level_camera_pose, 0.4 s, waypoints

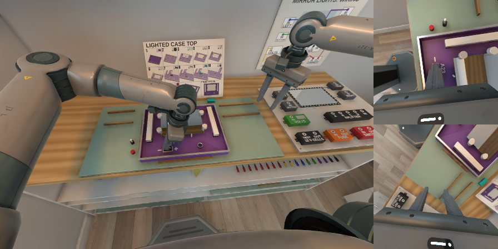R 319 402 442, 0 100 0, -59 0 81, 50. L -87 532 319, -31 95 -3, -11 0 99, 0. Base. Camera 574, 0 77 63, 100 0 0
R580600361500600500441500581050 L478633330469595497489500599000 B500500500

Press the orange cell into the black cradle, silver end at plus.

R576603365500600500441500581040 L478631330469595496489500599000
